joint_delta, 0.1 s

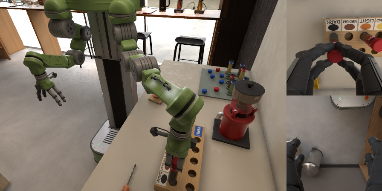R joints -1 -63 96 85 106 164 17, 339 -190 98, 0 0 -100, 0 100 0, 126, tips 18 -74 147, 18 74 147, -18 74 147, -18 -74 147. L joints 39 56 36 14 50 -134 7, 555 583 179, 0 0 -100, -100 6 0, 0, tips 20 7 145, 18 -6 145, -18 -9 146, -18 14 146. Torso joints 650. Base. Camera 890 606 711, -74 -29 -61, -34 94 -3

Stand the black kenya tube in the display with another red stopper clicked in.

R501500500500500500500500 L503499492506494508491500t499492496i500514493m500517492r500482493 B500500500
